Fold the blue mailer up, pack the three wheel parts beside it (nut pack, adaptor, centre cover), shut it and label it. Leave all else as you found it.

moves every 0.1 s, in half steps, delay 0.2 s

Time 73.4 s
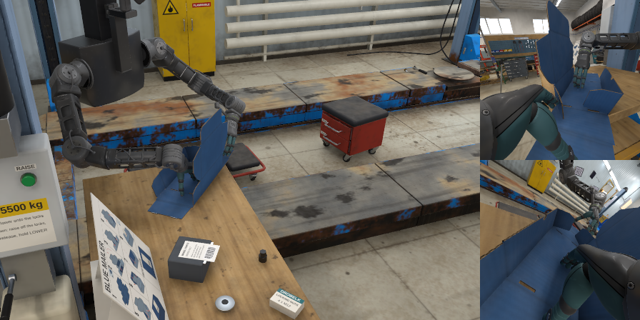C530 R451761643507600498538499593096t515492623i521606624m504606625r488607622e354715629 L476753709458585469471520594096t515512623i520394624m504394625r487393622e449723827

L455504447493492485500i501501500
L471506438493490485500
L485508441497490486500
Rm502502501 L492506463499494491500i501499500
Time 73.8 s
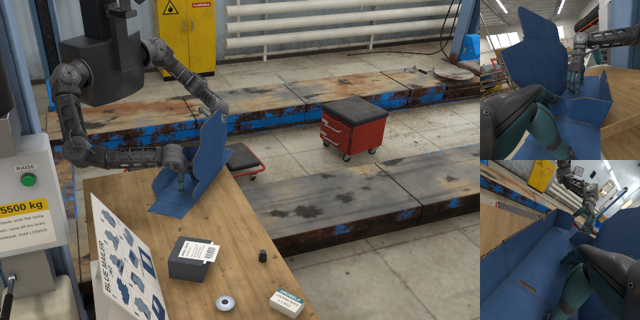C530 R451761643507600498538499593096t515492623i521606624m504606625r488607622e354715629 L467753698470587462468529590096t515512623i521396624m504394625r487393622e445728823

Li500499500
hold
hold
Rt501500501
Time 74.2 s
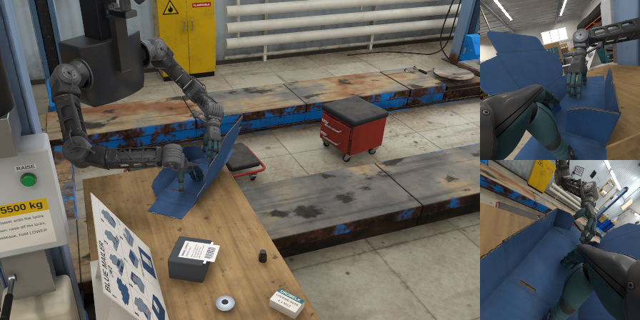C530 R451761643507600498538499593096t515492623i521606624m504607625r488607622e354715629 L466754692475588460466530589096t515512623i521394624m504394625r487394622e444731819

Rm502501501
Rt501500500 Lr500498499
hold
hold
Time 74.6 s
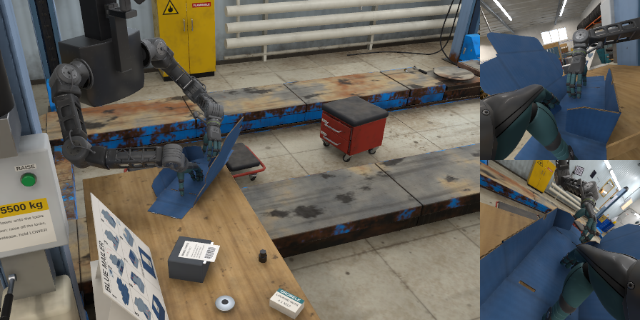C530 R451761643507600498538499593096t515492623i521606624m504606625r488607622e354715629 L466754692475588460466531589096t515512623i521394624m504394625r487394622e444731819

Rt501500500
hold
hold
hold
hold
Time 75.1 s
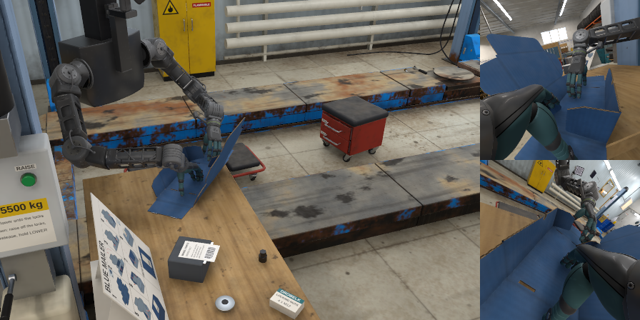C530 R451761643507600498538499593096t516492623i521606624m504606625r488607622e354715629 L466754692475588460466530589096t515512623i521394624m504394625r488393621e444731819

hold
Lr501499500
hold
hold
Rm501502501 Lr500499500
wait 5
Lr499499500
hold
hold
hold
Rm502502502
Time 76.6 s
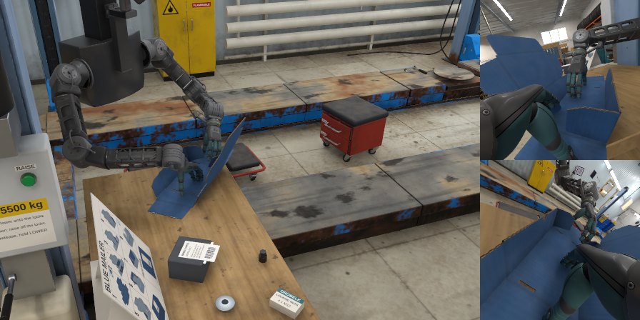C530 R451761643507600498538499593096t515492623i521606624m504606625r488607622e354715629 L466754692475588460466530589096t515512623i521394624m504394625r487393622e444731819

hold
hold
Rt501499500
hold
Rt501500500m501502501
Lr500500499
Rt500501500
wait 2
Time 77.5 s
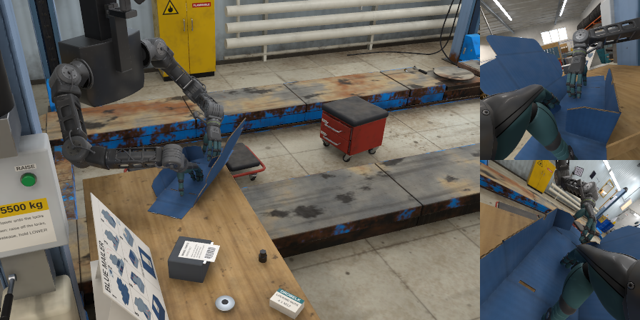C530 R451761643508600498538499593096t516491623i521606624m504607626r488607622e354715629 L466754692475588460466531589096t515512623i521394624m504394625r487393621e444731819

Lr500500501
hold
Rm501502500
hold
Rt500501500 Lr500499500
Rm502501501
hold
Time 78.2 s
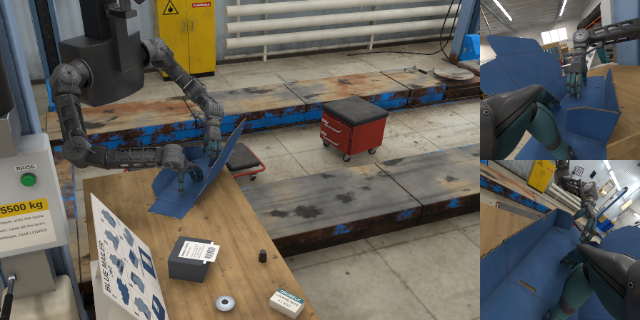C530 R451761643507600498538499593096t516491623i521606624m504607625r488607622e354715629 L466754692475588460466530589096t515512623i521394624m504394625r488394622e444731819

Lr500499499
hold
hold
Rm502501502
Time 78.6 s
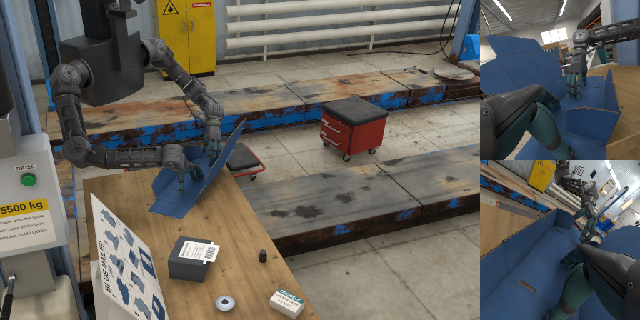C530 R451761643507600498538499593096t516491622i521606624m504607625r488607622e354715629 L466754692475588460466530589096t515512623i521394624m504394625r488394622e444731819

Rt499501501
Lr500498500
Rm502501502
hold
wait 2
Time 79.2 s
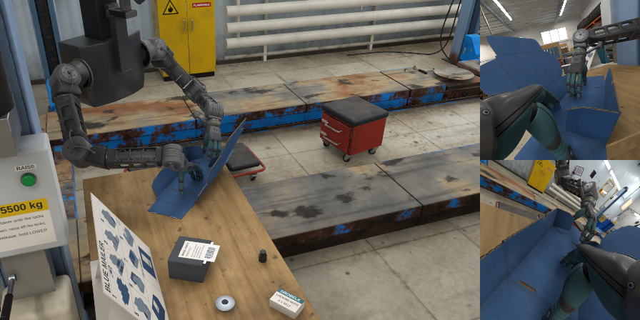C530 R451761643507600498538499593096t516491623i521606624m504606625r488607622e354715629 L466754692475588460466530589096t515512623i521394624m504394625r487393622e444731819

Lr500499499
hold
hold
hold
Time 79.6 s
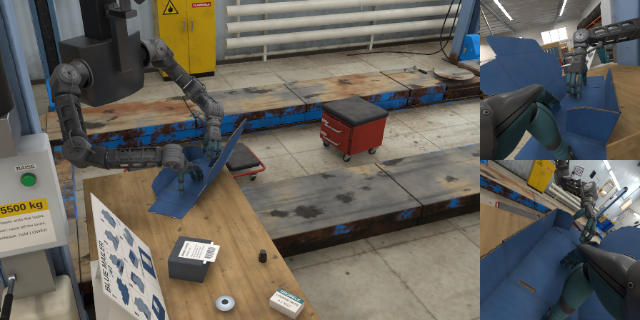C530 R451761643508600498538499593096t516492623i521606624m504606626r488607622e354715629 L466754692475588460466530589096t515512623i521394624m504394625r487393621e444731819

Rm502501501
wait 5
Lr500498500
hold
hold
hold
hold
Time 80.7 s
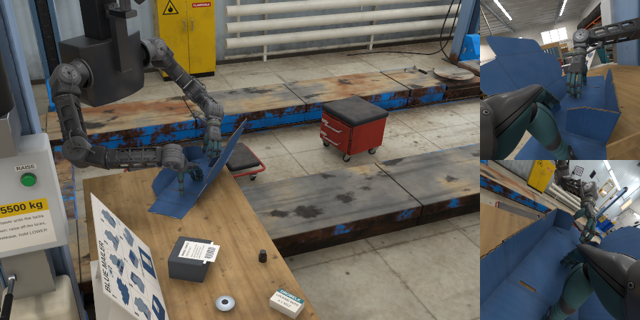C530 R451761643507600498538499593096t516492623i521606624m504606625r488607622e354715629 L466754692475588460466530589096t515512623i521394624m504394625r487393622e444731819

L497502508r500499500
Rm502501501 L498500533
L495492560500502500500
L484472579502504501500
L474452578502506501500r500501500
